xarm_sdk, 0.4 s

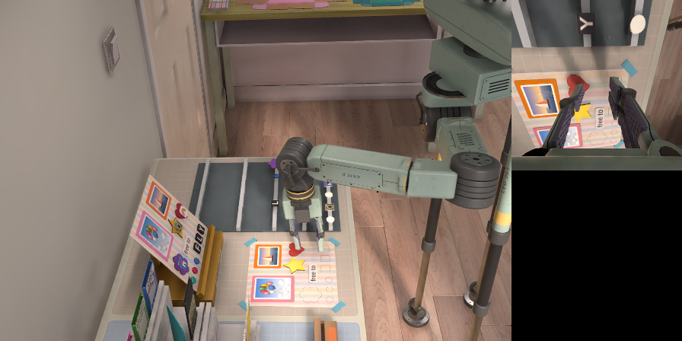R 646 118 28, -11 4 -99, -91 39 11, 41. Base. Camera 1050 1100 1031, -22 -77 -60, -95 32 -6
arm.set_servo_cartesian([646.0, 117.6, 27.6, 173.5, -0.1, -113.0])
arm.set_gripper_position(289)
base.move(0.0, 0.0, 0.0)

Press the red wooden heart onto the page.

arm.set_servo_cartesian([646.9, 116.6, 15.3, 173.2, -0.2, -113.0])
base.move(0.0, -0.1, 0.0)
